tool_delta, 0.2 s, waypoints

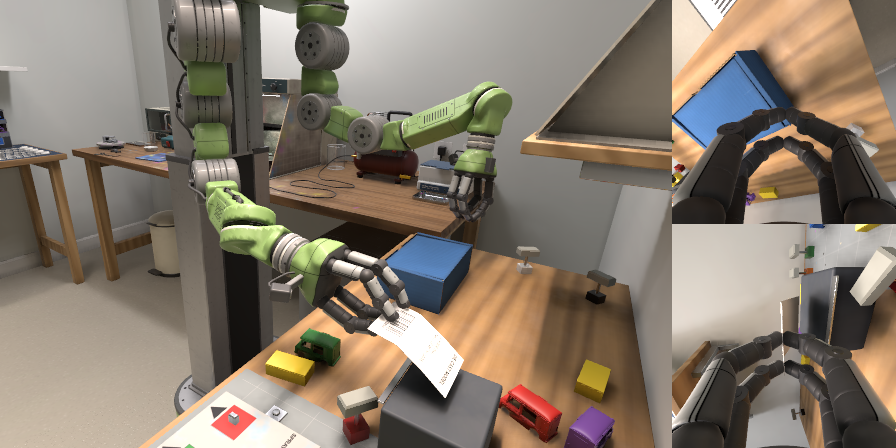R 81 276 434, 83 22 -51, -18 98 12, 0, tips 19 -7 146, 18 5 146, -18 6 145, -18 -6 146. L 313 285 868, -11 98 -17, 91 17 37, 0, tips 19 8 146, 18 -5 146, -18 -7 146, -18 6 146. Base. Camera 1199, 1 34 94, 100 -3 0

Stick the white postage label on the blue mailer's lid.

R449496504514500500500t500505498i500492497m500493497r500508497 L500500500t500498499i500503498m500503499r500497499 B500500500
